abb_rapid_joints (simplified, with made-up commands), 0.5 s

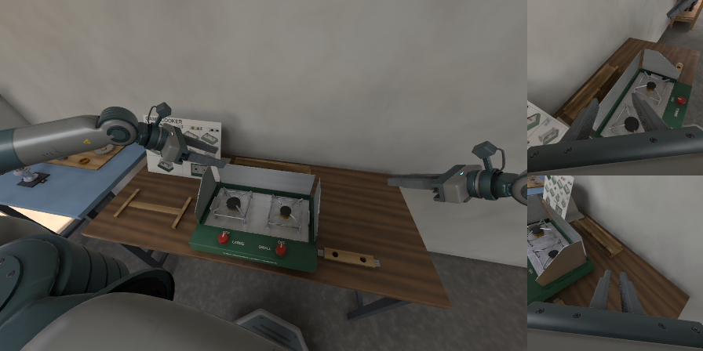R joints 60 59 -56 115 -96 53 -5, 642 -200 291, 44 63 -64, 81 -58 0, 20. L joints 96 97 -96 136 -91 40 0, 489 352 325, 59 -49 -64, -64 -77 1, 71. Torso joints 781. Base. Head 23 46. Camera 129 32 707, 64 27 -72, 39 -92 0
T_ROB_R: MoveAbsJ [59.6,59.3,-55.7,115.3,-96.5,52.9,-5.3], v10, fine, tool0;
T_ROB_R: g_MoveTo 19.6;
T_ROB_L: MoveAbsJ [95.8,96.5,-96.1,136.2,-90.5,40.0,0.2], v10, fine, tool0;
T_ROB_L: g_MoveTo 71.0;
Set_torso [780.9];
Set_base [0.0,0.0,0.0];
Set_head [23.0,45.8];

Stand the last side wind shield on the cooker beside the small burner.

T_ROB_L: MoveAbsJ [95.6,96.3,-96.1,136.6,-91.4,39.9,1.1], v10, fine, tool0;
Set_base [0.0,-0.1,0.0];
Set_head [22.9,45.8];
